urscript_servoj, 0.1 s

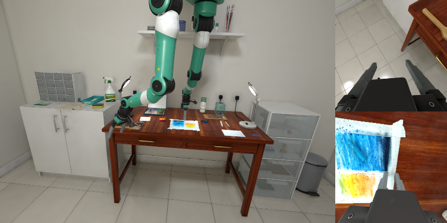R joints 51 12 45 -2 -50 -77, 183 -437 24, 5 -11 -99, 45 -88 12, 18. L joints 0 -6 75 0 -41 0, 330 200 83, 48 0 -88, 0 -100 0, 80. Torso joints 468. Base. Camera -379 781 517, 49 -81 -31, -85 -53 4
servoj([0.8890, 0.2042, 0.7818, -0.0402, -0.8711, -1.3361]) # right
rq_move(199) # right
servoj([0.0003, -0.0971, 1.3158, 0.0001, -0.7181, 0.0001]) # left
rq_move(0) # left
set_torso([0.468])
set_base([0.000, 0.000, 0.0000])

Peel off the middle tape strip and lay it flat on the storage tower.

servoj([0.8950, 0.1924, 0.7948, -0.0251, -0.8754, -1.3419]) # right
rq_move(148) # right
set_base([0.000, 0.000, 0.0001])
